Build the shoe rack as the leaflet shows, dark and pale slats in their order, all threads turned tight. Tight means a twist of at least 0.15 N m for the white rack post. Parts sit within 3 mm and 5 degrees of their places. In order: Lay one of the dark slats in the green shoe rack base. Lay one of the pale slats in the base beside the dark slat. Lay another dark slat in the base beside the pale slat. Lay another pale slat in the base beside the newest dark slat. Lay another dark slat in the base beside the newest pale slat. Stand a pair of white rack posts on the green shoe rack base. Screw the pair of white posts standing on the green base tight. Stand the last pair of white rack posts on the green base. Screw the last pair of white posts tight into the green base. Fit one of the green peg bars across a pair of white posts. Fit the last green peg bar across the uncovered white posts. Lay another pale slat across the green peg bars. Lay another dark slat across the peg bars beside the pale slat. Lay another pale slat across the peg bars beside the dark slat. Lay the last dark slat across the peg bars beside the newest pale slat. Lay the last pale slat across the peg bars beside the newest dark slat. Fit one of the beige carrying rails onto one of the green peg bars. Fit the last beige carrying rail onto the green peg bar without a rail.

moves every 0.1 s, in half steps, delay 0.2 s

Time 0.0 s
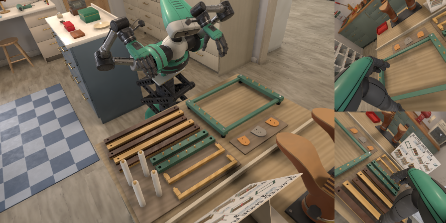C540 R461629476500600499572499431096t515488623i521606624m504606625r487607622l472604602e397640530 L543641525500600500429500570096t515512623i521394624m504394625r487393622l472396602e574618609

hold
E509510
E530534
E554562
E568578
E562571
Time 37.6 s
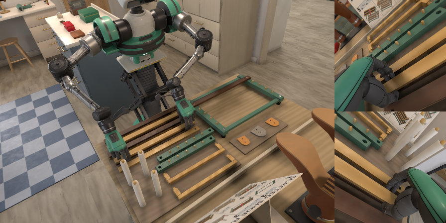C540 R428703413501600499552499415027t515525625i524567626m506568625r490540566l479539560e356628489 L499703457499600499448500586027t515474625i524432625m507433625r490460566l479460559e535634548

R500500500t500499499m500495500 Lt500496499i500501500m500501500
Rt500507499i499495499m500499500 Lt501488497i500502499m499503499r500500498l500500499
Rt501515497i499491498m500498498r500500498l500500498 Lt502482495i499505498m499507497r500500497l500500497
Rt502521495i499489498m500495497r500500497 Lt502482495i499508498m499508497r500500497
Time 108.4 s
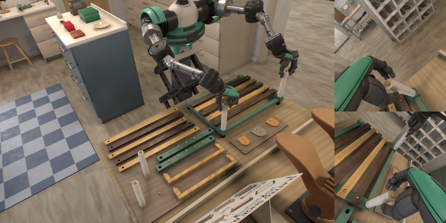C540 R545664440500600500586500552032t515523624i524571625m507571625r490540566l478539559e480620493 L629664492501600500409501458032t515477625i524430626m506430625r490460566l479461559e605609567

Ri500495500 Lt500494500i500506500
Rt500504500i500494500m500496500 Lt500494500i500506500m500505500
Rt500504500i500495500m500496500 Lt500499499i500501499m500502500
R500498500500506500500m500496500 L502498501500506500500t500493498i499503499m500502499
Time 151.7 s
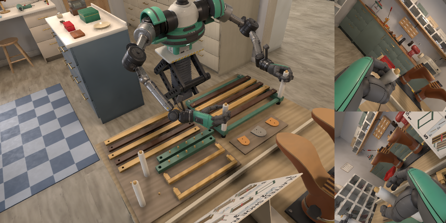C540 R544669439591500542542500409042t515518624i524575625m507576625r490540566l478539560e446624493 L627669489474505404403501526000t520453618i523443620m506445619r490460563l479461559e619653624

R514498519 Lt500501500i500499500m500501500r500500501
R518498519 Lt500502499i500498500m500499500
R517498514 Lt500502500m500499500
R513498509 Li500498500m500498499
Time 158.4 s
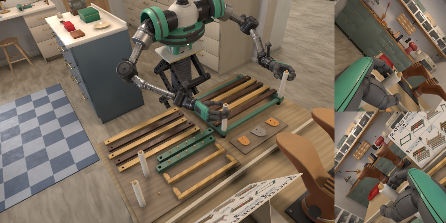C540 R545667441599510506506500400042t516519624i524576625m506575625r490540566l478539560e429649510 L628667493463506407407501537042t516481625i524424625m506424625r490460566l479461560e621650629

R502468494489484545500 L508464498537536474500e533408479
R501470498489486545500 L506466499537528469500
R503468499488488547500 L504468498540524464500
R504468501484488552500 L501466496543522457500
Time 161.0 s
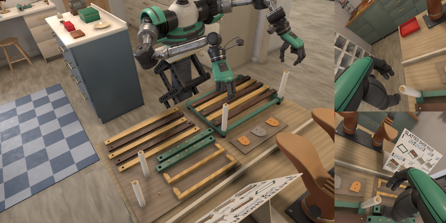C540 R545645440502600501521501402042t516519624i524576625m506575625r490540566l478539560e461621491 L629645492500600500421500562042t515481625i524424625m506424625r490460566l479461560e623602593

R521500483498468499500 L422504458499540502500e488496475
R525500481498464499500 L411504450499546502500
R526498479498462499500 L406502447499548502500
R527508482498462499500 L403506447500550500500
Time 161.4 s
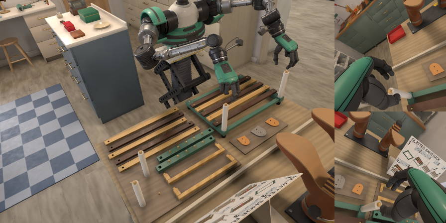C540 R549646437501600501536500407042t516519624i524576625m506575625r490540566l478539560e463621491 L617646486500600500435500576042t515481625i524424625m506424625r490460566l479461560e621602589

R527512482499462497500 L403504447500550500500
R528524480499460497500 L403504447497550501500e469506453
R528532480498460499500 L403504447497548501500e464506452
R528538480498462499500 L406502447499548502500e458512451
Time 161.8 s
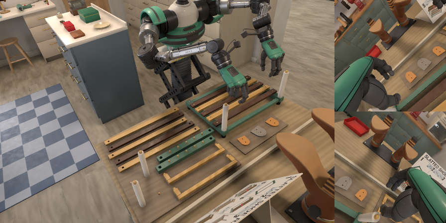C540 R555647433502600501561500421042t516519624i524576625m506575625r490540566l478539560e466621491 L596647475500600500467500594042t515481625i524424625m506424625r490460566l479461560e616604580

R527538482497464498500 L407504448499548502500e452516449
R523538484497468498500 L416508453497544501500e452516453
R518536488498474499500 L429514462500536500500
R510528492498484499500 L455514477500524500500
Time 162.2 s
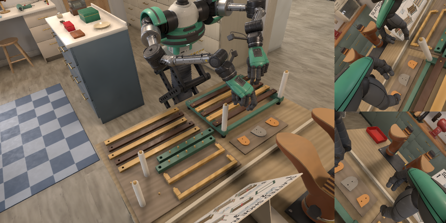C540 R561655428502600501581498442042t516519624i524576625m506575625r490540566l478539560e474624492 L575648464499600500503500600042t515481625i524424625m506424625r490460566l479461560e606606569

R504520498 L478514490497512501500
L493508496
R502500501
R500498500500500500500 L502500501500500500500
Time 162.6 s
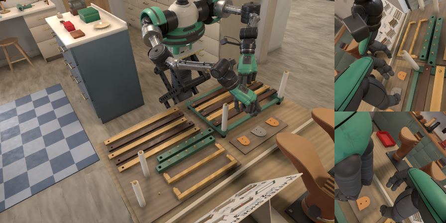C540 R563661426503600500588497453042t516519624i524576625m506575625r490540566l478539560e479625493 L564651459499600500523501597042t515481625i524424625m506424625r490460566l479461560e599609563

hold
hold
hold
L499498502
hold
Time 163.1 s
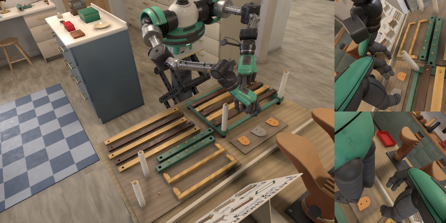C540 R563662426503600500588497453042t516519624i524576625m506575625r490540566l478539560e479625493 L564652459499600499523501597042t515481625i524424625m506424625r490460566l479461560e599610562

R497496501
hold
R500498500
hold
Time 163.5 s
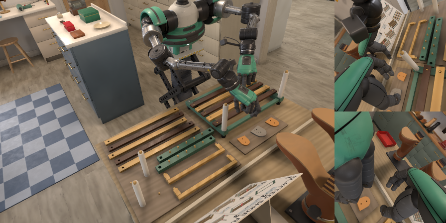C540 R563661426503600500588497453042t516519624i524576625m506575625r490540566l478539560e479625493 L564652459499600499523501597042t515481625i524424625m506424625r490460566l479461560e599610562

hold
B500499500
B500494500
B500487500
B500480500
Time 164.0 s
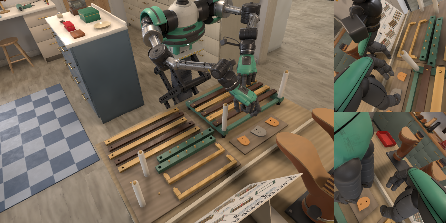C540 R563661426503600500588497453042t516519624i524576625m506575625r490540566l478539560e479625493 L564652459499600499523501597042t515481625i524424625m506424625r490460566l479461560e599610562

B500474500
B500468500
B500463500
B500458500
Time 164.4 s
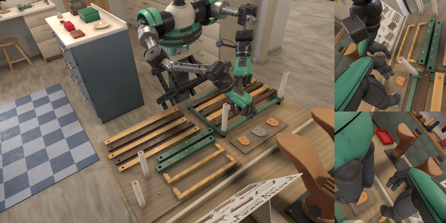C540 R557661422503600500588498453042t516519624i524576625m506575625r490540566l478539560e473625489 L557652455499600499523501597042t515481625i524424625m506424625r490460566l479461560e592610558

B500453500
B500448500
B499445500
B499442500
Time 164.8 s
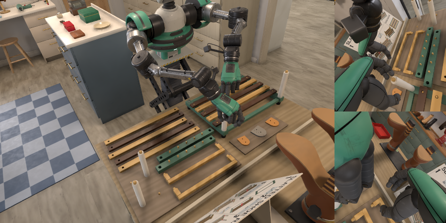C540 R542661413503600500588498453042t516519624i524576625m506575625r490540566l478539560e457625479 L542652445499600499523501597042t515481625i524424625m506424625r490460566l479461560e577610549

B500439501
B500438501
B500437500
B500437500
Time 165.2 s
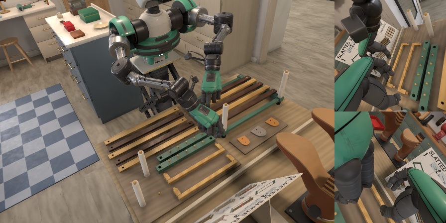C540 R520661399503600500588497453042t516519624i524576625m506575625r490540566l478539560e436625466 L521652432499600499523501597042t515481625i524424625m506424625r490460566l479461560e555610535

B500437500
B500438500
B500440500
B499443500
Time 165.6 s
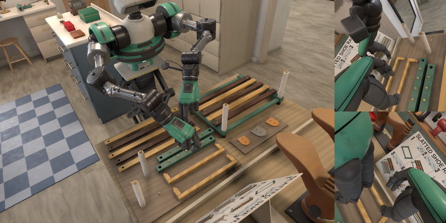C540 R497661384503600500588497453042t516519624i524576625m506575625r490540566l478539560e413625451 L497652417499600499523501597042t515481625i524424625m506424625r490460566l479461560e532610521

B499447500
B500450500
B500454500
B500459500
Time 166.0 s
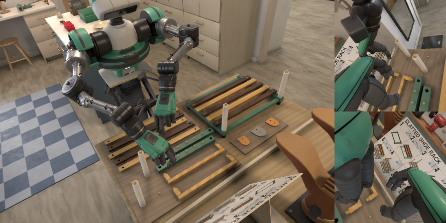C540 R475661371503600500588497453042t516519624i524576625m506575625r490540566l478539560e392625438 L476652403499600499523501597042t515481625i524424625m506424625r490460566l479461560e511610507

B500465500
B500471500
B500477500
B500484500
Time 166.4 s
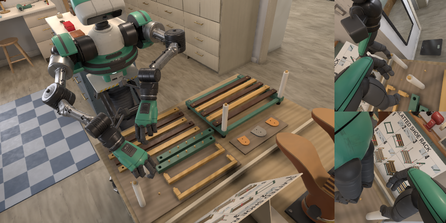C540 R460661361503600500588497453042t516519624i524576625m506575625r490540566l478539560e376625428 L460652394500600499523501597042t515481625i524424625m506424625r490460566l479461560e496610498

B500490500
hold
hold
L503500502
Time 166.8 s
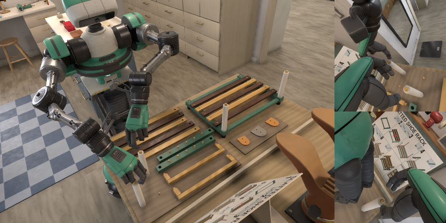C540 R453661357503600500588497453042t516519624i524576625m506575625r490540566l478539560e370625424 L454652390500600499523501597042t515481625i524424625m506424625r490460566l479461560e489610494

R499494502 L501510503
R494492501 L497522501
L496534499
R496500502499500502500 L497540501
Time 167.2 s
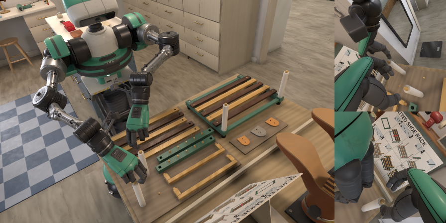C540 R454661358503600500588497453042t516519624i524576625m506575625r490540566l478539560e370625424 L455653390499600499523501597042t515481625i524424625m506424625r490460566l479461560e489610494

R499506502 L499534502
R499508502 L501522503
L499510502
R500500500
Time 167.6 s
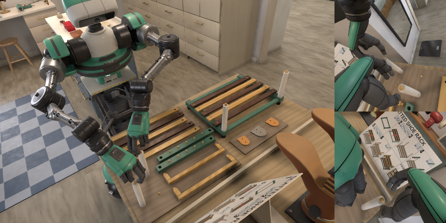C540 R453661358502600500588498453042t516519624i524576625m506575625r490540566l478539560e369625424 L454660390499600499523501597042t515481625i524424625m506424625r490460566l479461560e489614494

hold
L500498500
R500502500 L500502500
R498522499 L497522501
R499544497501498503500 L494546501
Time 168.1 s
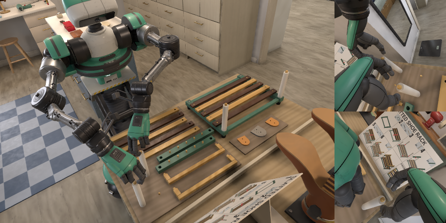C540 R453662358502600500588498453042t516519624i524576625m506575625r490540566l478539560e369625424 L454662390499600499523501597042t515481625i524424625m506424625r490460566l479461560e489615494

R498552499 L496550502
R500544500 L499542502
R500530500 L499530502e498508499
R501520503 L499520502501500498500
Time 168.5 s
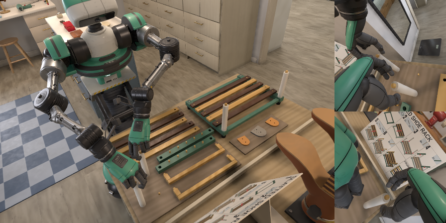C540 R453669357501600500589499454042t516519624i524576625m506575625r490540566l478539560e370628424 L453669390499600499523501597042t515481625i524424625m506424625r490460566l479461560e489618494

L500508500
R500502500 L500504500
hold
hold
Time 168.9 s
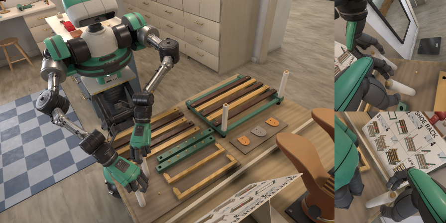C540 R453674357501600500589499454042t516519624i524576625m506575625r490540566l478539560e370630425 L453674390500600500523500597042t515481625i524424625m506424625r490460566l479461560e488620493

hold
hold
hold
L500496500
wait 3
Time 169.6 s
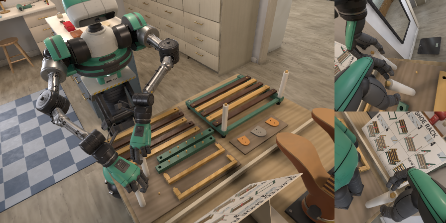C540 R453674357501600500589499454042t516519624i524576625m506575625r490540566l478539560e370630425 L453674390500600500523500597042t515481625i524424625m506424625r490460566l479461560e488620493

Rt499504500i500495500m500496500 Lt500495500i500504501m500505500
hold
Rt500504500i500495500m500496500 Lt499495500i500504500m500505500
Rt500504500i500495500m500496500 Lt499495500i500506500m501505500
Rt500504500i500495500m500496500 Lt500495500i500506500m501505500
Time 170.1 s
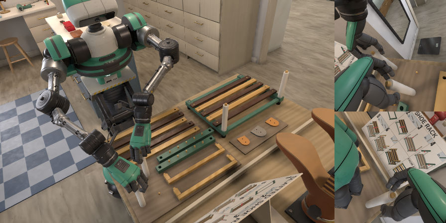C540 R453674357501600500589499454036t515521624i524572625m506572625r490540566l478539560e370630425 L453674390500600500523500597035t516478625i524427626m506428625r490460566l479461560e488620493

Rt500504500i500495500m500496500 Lt500495500i500505500m500505500
Rt500504500i500495500m500496500 Lt500495500i500506500m500506500
Rt500504500i500495500m500496500 Lt500495500i500506500m500506500
Rt500504500i500495500m500496500 Lt500500499i500506500m500501500
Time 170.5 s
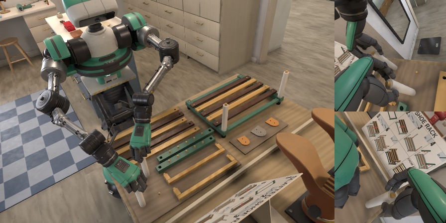C540 R453674357501600500589499454026t515526624i524566625m506568625r490540566l478539560e370630425 L453674390500600500523500597023t515472625i524434626m507434626r490460566l479461560e488620493

Rt500504500i500495500m500496500 Lt500497499i500502499m500502499
Rt500499500i500499500m500498500 Lt501490497i499503498m500504498r500500499l500500499
Rt501507498i499497499m500498499r500500499 Lt501484496i499505498m499507497r500500497l501500497
Rt501514496i499495498m500496498r500500497l501500498
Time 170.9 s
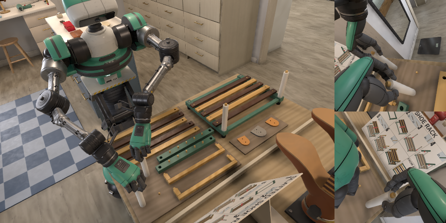C540 R453674357501600500589499454019t515529625i524561626m506563625r490540566l478539560e370630425 L453674390500600500523500597019t515472625i524439626m507437626r490460566l479461560e488620493

Rt502519494i498492497m500494497 Lt501487497r500500497l501500497
R499494502m500493497r500500497l501501497 L501492503i498507498r500500497
R499484502i498491497m500492497r500500497 L501482503l500500498
R498474503500494500500r500500497l501500497 L504472508500492500500t501487496m500507497r500500497l500500498
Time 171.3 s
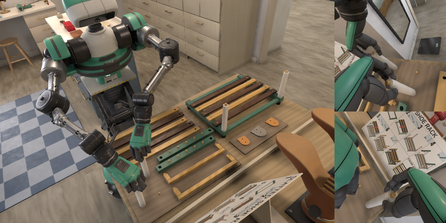C540 R453674357501600500589499454016t515530624i524561625m506563625r490540564l479539558e370630425 L453674390500600500523500597016t515469624i524438625m506437625r490460563l479461556e488620493

R496466509500486500500r500500497l500500498 L512462515499482502500l500499498
R494468520499478502500 L521462526499470502500r500499497l500499498
R493476529499466502500r500501497l500500498 L528468538500456500500t501486496i499508498l500499498
R491484535500458500500 L532474543500448500500t501484495i499509497m500508497l500499498e530464527
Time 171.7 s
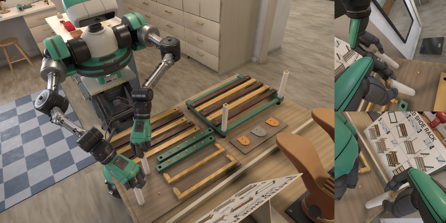C540 R452670358501600500591499458016t515531624i523561625m506563625r490540561l479539555e369629424 L454669392499600499516501599016t515469624i524438625m506438625r490460559l479460554e491617495

R489486538501456498500t501516495r500501498l500501498 L534476542500446500500t501483495m500509497r500499499e523464523
R489488538500454500500 L535478545503446499500l500499499
R487488537500454500500i499491497r500501498l500501499 L535478545503446499500r499499499
R489486538500454500500 L536478543500446500500r499499499
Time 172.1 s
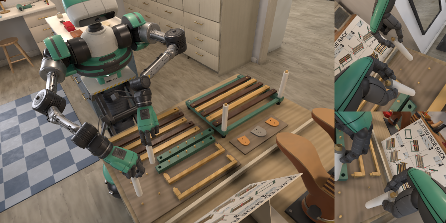C540 R451666365501600499599499486016t515531624i523561625m506563625r490541558l479540553e367629424 L461663400499600498481501598016t515469624i524439625m506438625r490459557l478459551e498610501

R489486538500456500500 L535478545500446500500
R489486538500456500500r499501499l500501499 L535476545502444501500
R489488538502454501500 L535476545502444501500e503480507
R490488537502454501500 L535478545503446499500e501478506
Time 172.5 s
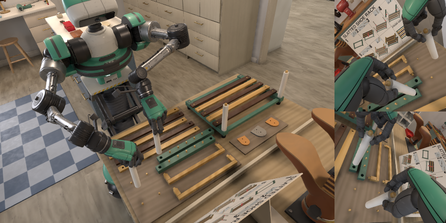C540 R449663373501600499598499520016t515531624i524560625m506563625r490542556l478541552e367629424 L469658409499600498443501582016t515469624i524439625m506438626r490458556l478458551e501606504

R490488537500454500500 L535480545503446499500e499484502
R489488538500456500500 L533484544502446501500e501490503
R489486538500456500500 L532488546502446501500
R489488538500454500500 L532492546503444499500
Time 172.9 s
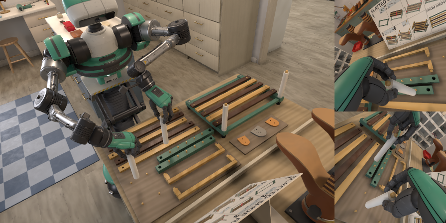C540 R447661381502600499585499552016t515531624i524560625m506563625r490543556l478542551e370627424 L478654419500600498415501553016t515469624i524439625m506438626r490458556l478458551e502602506

R489488538501454503500e515484503 L535496545503444499500e501496503
R489488538501456503500 L535500545502446501500e499480504
R489486538500456500500 L535500545502446501500e498472506
R489488538500454500500 L534500547502446501500e497470505
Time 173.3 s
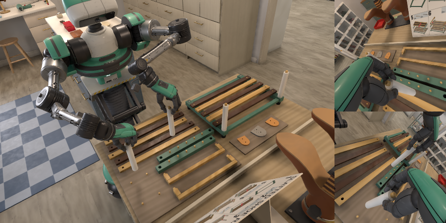C540 R444658390502600499563500578016t515531624i524560625m506563625r490543556l478542551e372625424 L485652428500600498401500514016t515469624i524439625m506438626r490458556l478458551e503602507

R489488538500454500500 L532498546502446501500e496464507
R489488538502454501500e511486502 L535498545502446501500e494466508
R489488538501456503500e504478498 L535498545502446501500e496470509
R490488537499456502500e499478497 L533498544502446501500e496472509
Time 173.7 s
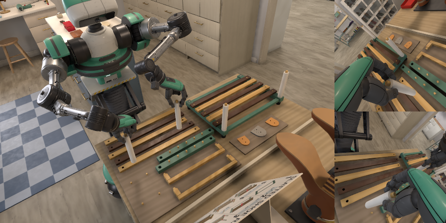C540 R442656398502600499533500595016t515531624i524560625m506563625r490543556l478542551e375624425 L493652438499600499403499474016t515469624i524439625m506438626r490458556l478458551e503595509

R490488537500454500500e499472497 L533496544502446501500e498470511
R488492535502458501500e497468498 L532500543500450500500e498474511
R489498531502466501500e497472498 L528506538500456500500e501486510
R493506522500476500500e498484499 L520512528502466501500
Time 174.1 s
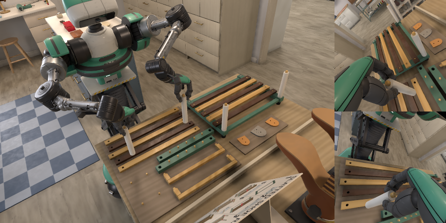C540 R440653406502600499499501600016t515531624i524560625m506563625r490543556l478542551e375619424 L501652447499600499422499438016t515469624i524439625m506438626r490458556l478458551e502588512

R498510511500486500500e500492500 L512514515502480501500
R498508503e500496500 L506512506
R499504502e501498498
Rt502516495 L500498500501500498500
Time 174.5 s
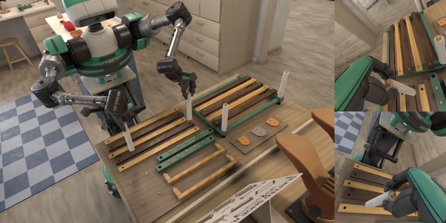C540 R439654411502600499479501598016t515531624i524560625m506563625r490543556l478542551e374615424 L506654453499600499440498420016t515469624i524439625m506438626r490458556l478458551e503587514

hold
hold
hold
B498504500
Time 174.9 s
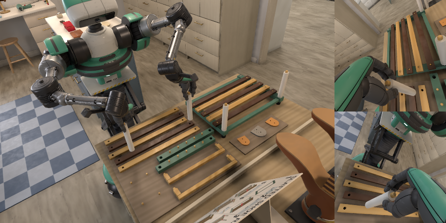C540 R439655411502600499479501598016t515531624i524560625m506563625r490543556l478542551e374614424 L506655453500600500441499419016t515469624i524439625m506438626r490458556l478458551e503588514

B496510500
B495515500
B493520500
B491525500
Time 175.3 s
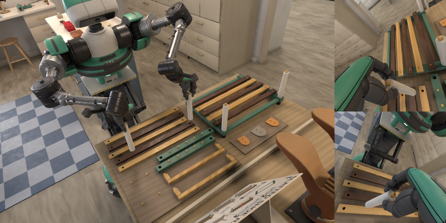C540 R439655412502600500479501598016t515531624i524560625m506563625r490543556l478542551e375614426 L506655454500600500441500419016t515469624i524439625m506438626r490458556l478458551e504588515

B490529500
B489533500
B487537500
B486541500
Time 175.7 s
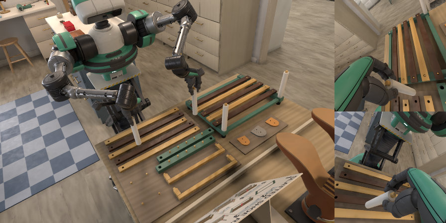C540 R447655421502600499479501598016t515531624i524560625m506563625r490543556l478542551e382614434 L514655463500600500441500419016t515469624i524439625m506438626r490458556l478458551e511588524

B485545500
B483547500
B482549500
B482551501
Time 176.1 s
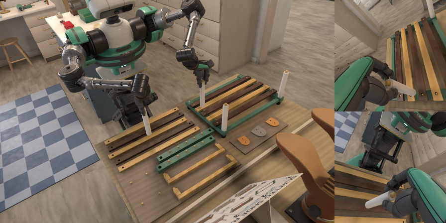C540 R458655436502600499479501598016t515531624i524560625m506563625r490543556l478542551e394614449 L525655478500600500441500419016t515469624i524439625m506438626r490458556l478458551e523588538

B482553500
B481554500
B481555500
B481555500
